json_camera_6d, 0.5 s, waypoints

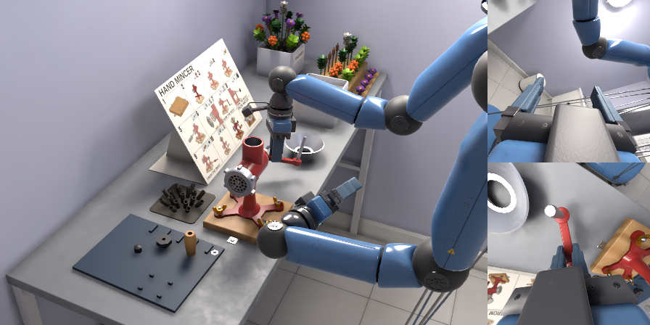R 90 -19 1524, -5 88 48, 16 48 -86, 17. L 225 75 1237, 72 -37 59, 38 -50 -78, 94. Base. Camera 901, 1 -83 -55
{"right": {"position": [0.090, -0.019, 1.524], "rotation": [0.985, -0.032, 0.168, 0.163, 0.482, -0.861], "gripper": 0.017}, "left": {"position": [0.225, 0.075, 1.237], "rotation": [-0.583, -0.783, 0.215, 0.378, -0.496, -0.782], "gripper": 0.094}, "base": [0.000, 0.000, 0.000]}

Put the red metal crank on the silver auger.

{"right": {"position": [0.079, -0.026, 1.505], "rotation": [0.707, 0.220, 0.673, 0.556, 0.415, -0.720], "gripper": 0.000}, "left": {"position": [0.225, 0.075, 1.237], "rotation": [-0.585, -0.781, 0.218, 0.376, -0.499, -0.781], "gripper": 0.094}, "base": [0.001, 0.000, 0.000]}
